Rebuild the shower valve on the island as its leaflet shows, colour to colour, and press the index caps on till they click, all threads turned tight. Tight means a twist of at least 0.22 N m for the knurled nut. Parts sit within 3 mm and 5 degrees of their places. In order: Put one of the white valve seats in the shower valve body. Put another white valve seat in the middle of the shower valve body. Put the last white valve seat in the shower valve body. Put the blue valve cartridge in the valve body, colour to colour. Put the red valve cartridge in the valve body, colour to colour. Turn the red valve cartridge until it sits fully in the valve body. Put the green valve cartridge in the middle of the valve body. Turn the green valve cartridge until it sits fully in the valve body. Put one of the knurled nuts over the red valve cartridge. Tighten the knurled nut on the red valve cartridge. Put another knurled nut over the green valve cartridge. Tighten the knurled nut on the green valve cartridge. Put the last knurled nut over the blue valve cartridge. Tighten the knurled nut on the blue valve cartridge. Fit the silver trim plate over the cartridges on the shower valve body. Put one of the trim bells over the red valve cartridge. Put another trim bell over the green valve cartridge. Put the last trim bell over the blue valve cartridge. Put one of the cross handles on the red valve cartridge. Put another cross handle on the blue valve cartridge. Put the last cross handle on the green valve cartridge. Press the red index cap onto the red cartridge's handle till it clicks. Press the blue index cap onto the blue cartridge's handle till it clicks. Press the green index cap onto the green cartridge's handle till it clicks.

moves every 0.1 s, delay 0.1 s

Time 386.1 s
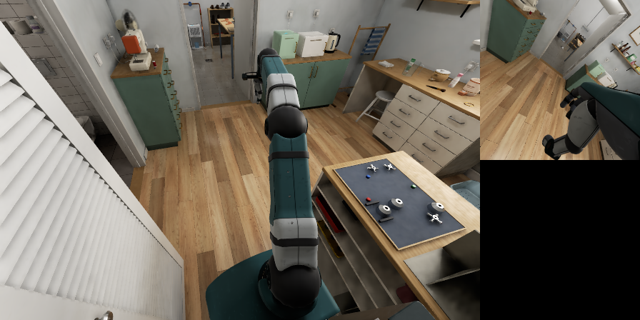C547 R521607452500600500496500600043t515507619i515587621m506543574e530566332 E479546

B548500500
B544500499
B539500499
B533500500
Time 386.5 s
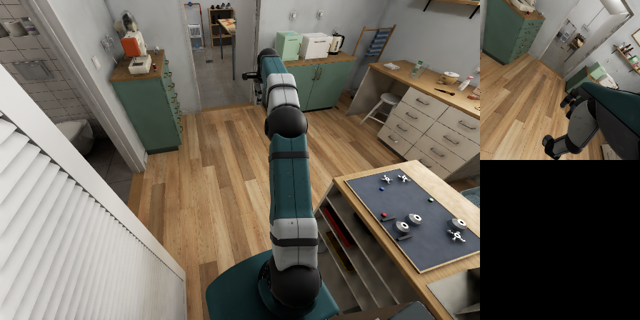C547 R521607452500600500496500600043t515507619i515587621m506543574e530566333 E479546

B528500500
B524500500
B519500500
B513500499
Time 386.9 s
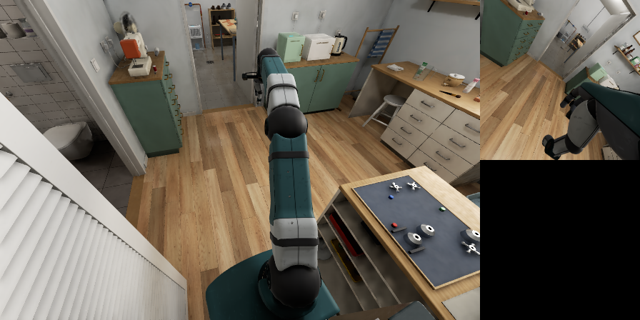C547 R521607452500600500496500600043t515507619i515587621m506543574e529566335 E479546

B507500499
hold
B503500498
B508500495
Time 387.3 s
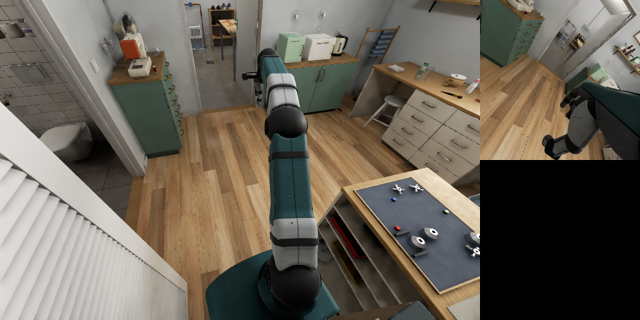C547 R521607452500600501496499600043t515507619i515587621m506543574e529566336 E479546

B513500491
B517500488
B521500485
B526500483
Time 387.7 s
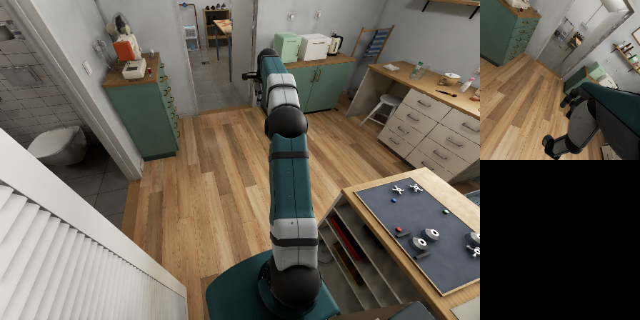C547 R521607452500600501496499600043t515507619i515587621m506543574e529565334 E479546

B530500480
B535499476
R501500501 B539499473
B543499473
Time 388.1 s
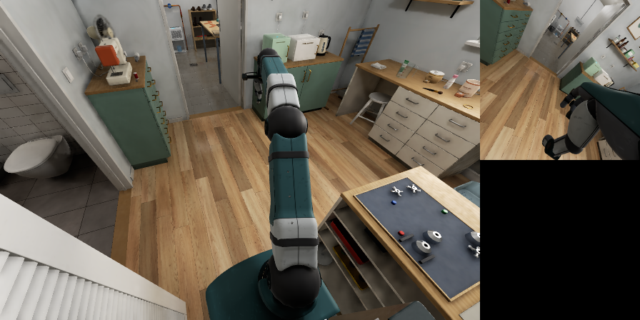C547 R521607452500600501496499600043t515507619i515587621m506543574e529566336 E479546

B546499471
R500500500 B550499467
B553498464
B557498462
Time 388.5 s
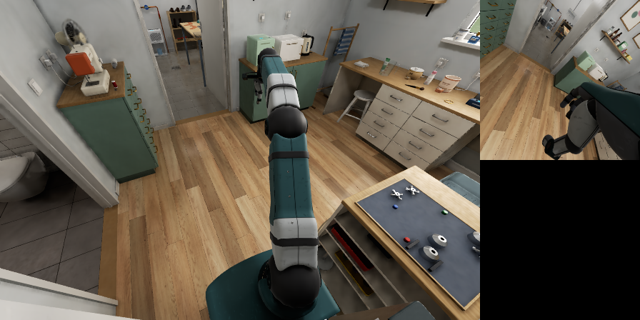C547 R521607452500600501496499600043t515507619i515587621m506543574e529566336 E479546

B559498462
R500500500 B562498460
B564497457
B567497456
